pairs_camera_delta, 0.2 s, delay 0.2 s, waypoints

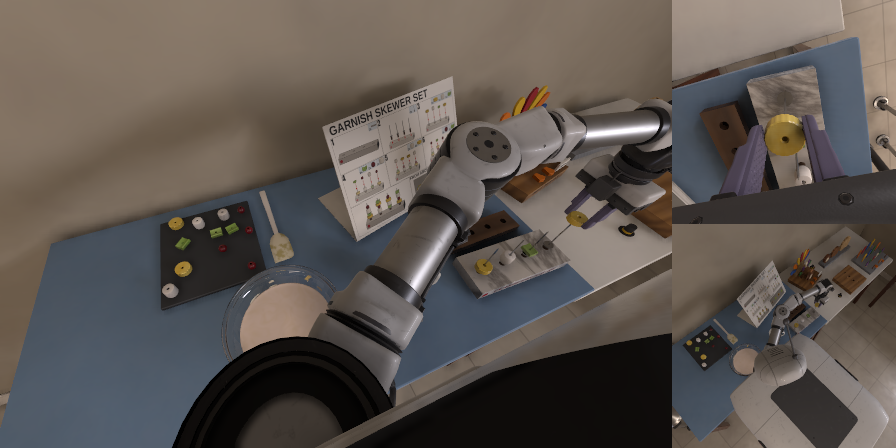R 526 -17 590, 0 61 79, 34 74 -58, 33. Base. Head -22 52. Camera 606, 0 -62 -79

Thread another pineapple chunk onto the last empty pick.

position x=+0 y=+15 z=+20 rotation rx=+0.1 ry=-0.1 rz=+0.1 grip=-2 | base forward=-1 left=+0 turn_left=+0.0
